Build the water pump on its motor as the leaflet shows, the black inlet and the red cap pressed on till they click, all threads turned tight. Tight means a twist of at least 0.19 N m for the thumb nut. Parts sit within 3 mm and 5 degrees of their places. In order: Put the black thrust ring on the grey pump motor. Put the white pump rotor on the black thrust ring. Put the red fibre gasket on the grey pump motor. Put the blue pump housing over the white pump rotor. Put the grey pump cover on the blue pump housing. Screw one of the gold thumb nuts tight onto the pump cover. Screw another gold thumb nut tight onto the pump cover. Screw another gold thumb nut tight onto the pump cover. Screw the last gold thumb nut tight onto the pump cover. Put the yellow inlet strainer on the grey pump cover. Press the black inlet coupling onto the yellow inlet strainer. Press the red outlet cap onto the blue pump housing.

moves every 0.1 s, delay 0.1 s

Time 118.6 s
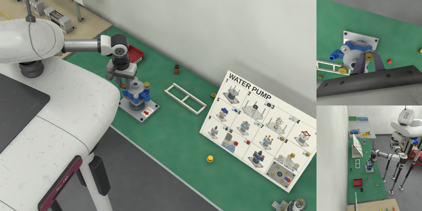C551 R464777501500600500411500546023e376713483

R501500501499560500500
R501499500499560500500
R501499500499561499500
R501499500499561499500e498510500
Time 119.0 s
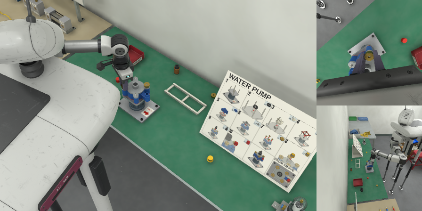C551 R464777501499600500473500596023e375715483

R501499500499561499500
R501499500499561500500
R501499500499561500500
R501499500499561500500
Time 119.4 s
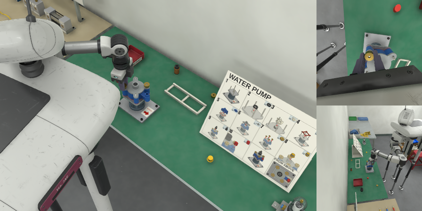C551 R464777501500600501554500584023e375718483

R501499500499561500500
R501499500499561500500e501507501
R501499500499561500500
R501499499499561500500
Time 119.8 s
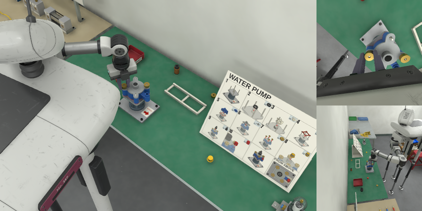C551 R464777501500600501599500517023e375720483

R501499499499561500500
R501499499499561500500
R501499499499561500500
R501499500499561500500
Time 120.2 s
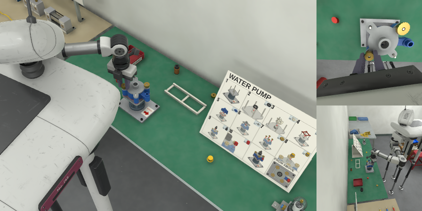C551 R464777501500600501579500438023e375721483

R501499500499557500510e500507501
R501499500499538500509
hold
hold
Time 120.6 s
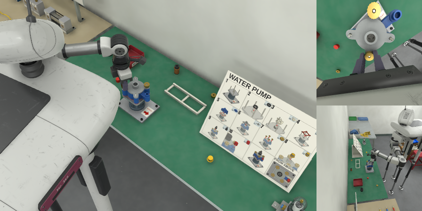C551 R464777501500600500535500406027e375723483

hold
hold
R499500499500500500500
hold
R500500500
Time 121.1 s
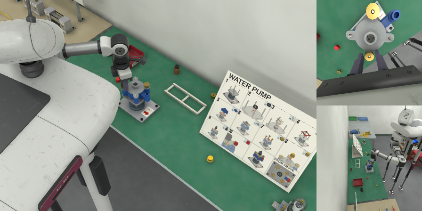C551 R464777501500600500535500406032e375723483

hold
hold
hold
R500500500500477500500
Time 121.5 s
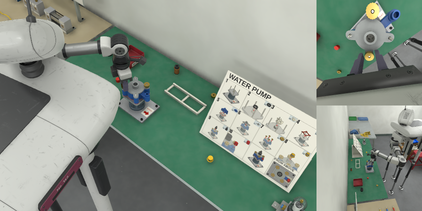C551 R464777501500600500535500406032e375723483

R500500500500454500500
R500500500500440500500
R500500500501439500500
R500500500501439501500
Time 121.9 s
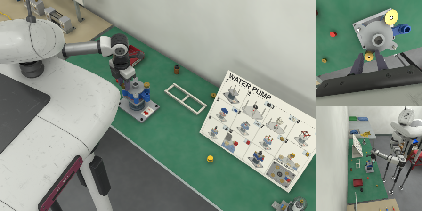C551 R465777501500600500576500435032e375722483

R500500500500439501500
R500500500500439500500e500499500
R500500500501439500500
R500500500501440500500
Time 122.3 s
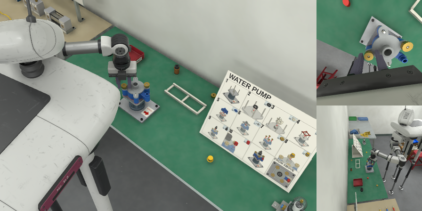C551 R464777501500600500597500523032e376720483

R500500500501440500500
R500500500501439500500
R500500500500439500500
R500500500500439500500
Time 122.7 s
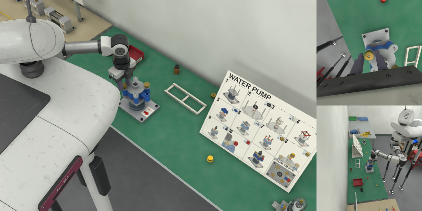C551 R464777501500600500549500587032e376717483

R500500500501439500500e498497499
R500500500501439500500
R500500500501440500500
R500500500500440500500
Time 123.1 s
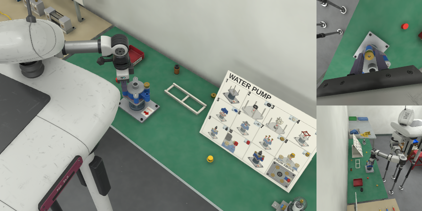C551 R465777501500600500478500598032e376716483

R500500500500439500500
R500500500500439500500
R500500500501439500500e500494499
R500500500501439500500
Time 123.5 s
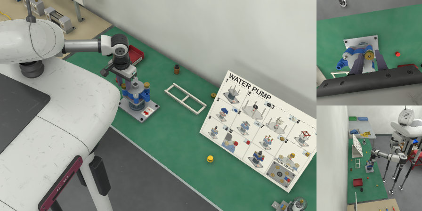C551 R465777501500600500408500540032e376712483

R500500500501439500500
R500499500500439500500
R499500500500440500500
R499500500500440500500e501493499
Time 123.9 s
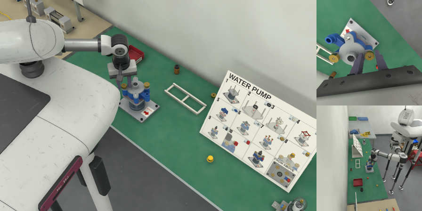C551 R465777501500600500409500459032e376709482

R500500500500444501486
R500500500500462501500
R500500500
R500500500500497500500
